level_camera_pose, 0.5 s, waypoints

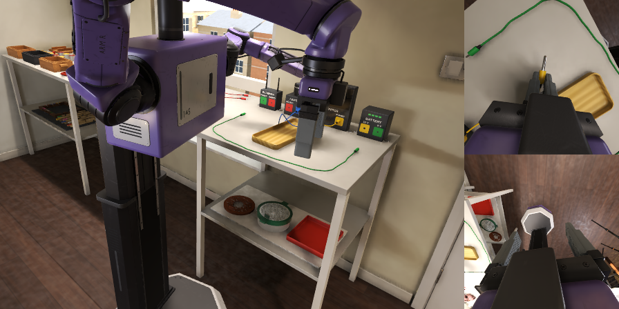R 159 243 563, 0 100 0, -42 0 -91, 94. L 338 462 1175, 3 92 -39, -100 0 -8, 12. Base. Camera 537, 2 45 89, 100 -5 0
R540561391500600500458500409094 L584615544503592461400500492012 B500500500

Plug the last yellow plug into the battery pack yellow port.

L599614548528592473431500428000
